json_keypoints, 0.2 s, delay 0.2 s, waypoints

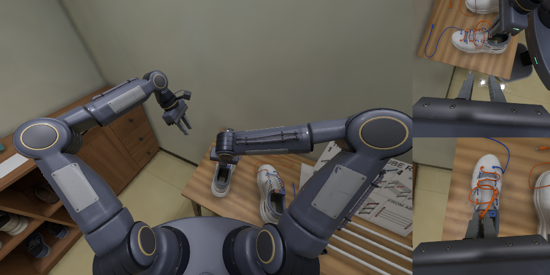R 389 -78 983, 30 -6 -95, -21 -98 0, 8. L 475 81 1108, -13 -42 -90, -95 30 0, 28. Base. Head 0 49. Camera 51 0 1538, 66 0 -75, 0 -100 0
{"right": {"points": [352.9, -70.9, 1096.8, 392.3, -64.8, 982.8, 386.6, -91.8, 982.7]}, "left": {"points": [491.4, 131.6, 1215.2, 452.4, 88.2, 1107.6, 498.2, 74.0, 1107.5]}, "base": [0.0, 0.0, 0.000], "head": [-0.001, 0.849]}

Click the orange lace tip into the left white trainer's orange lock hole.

{"right": {"points": [353.9, -71.0, 1085.2, 391.6, -68.5, 970.8, 387.4, -88.1, 970.8]}, "left": {"points": [491.2, 132.0, 1214.9, 452.9, 88.4, 1107.1, 498.8, 74.5, 1107.2]}, "base": [-0.1, -0.1, 0.000], "head": [0.001, 0.849]}
